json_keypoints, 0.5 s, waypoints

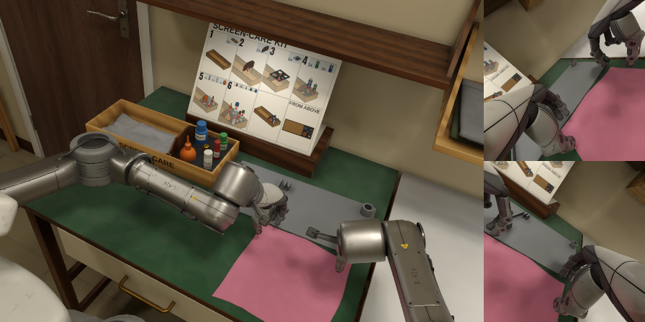R 557 -493 52, 3 0 -100, 99 -12 3, 40, tips 14 22 134, 26 78 135, 7 79 135, -11 44 71. L 572 -299 52, 3 -1 -100, -91 41 -3, 39, tips 14 -23 134, 25 -79 135, 7 -79 135, -11 -43 72. Base. Camera -63 -428 800, 72 24 -65, 39 -92 9
{"right": {"points": [553.3, -493.7, 171.6, 527.6, -489.5, 50.7, 587.0, -496.9, 52.6], "thumb": [14.0, 22.4, 133.7], "index": [25.5, 78.1, 135.2], "middle": [6.9, 78.9, 134.8], "ring": [-10.9, 43.5, 71.2]}, "left": {"points": [567.9, -298.4, 172.1, 544.9, -286.9, 51.1, 599.0, -311.3, 53.1], "thumb": [14.1, -23.2, 134.3], "index": [25.4, -78.6, 135.4], "middle": [6.9, -78.9, 135.1], "ring": [-10.9, -43.4, 71.8]}, "base": [0.0, 0.0, 0.000]}

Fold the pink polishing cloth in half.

{"right": {"points": [553.0, -493.8, 137.0, 527.4, -489.8, 16.1, 586.8, -497.0, 18.1], "thumb": [13.9, 22.3, 133.7], "index": [25.6, 78.8, 135.3], "middle": [6.9, 78.9, 134.7], "ring": [-10.9, 43.5, 71.3]}, "left": {"points": [568.1, -299.1, 137.9, 545.6, -288.3, 16.9, 599.7, -312.6, 19.2], "thumb": [13.9, -23.2, 134.3], "index": [25.4, -79.0, 135.5], "middle": [6.9, -78.8, 135.2], "ring": [-11.6, -43.3, 71.4]}, "base": [0.1, 0.0, 0.000]}
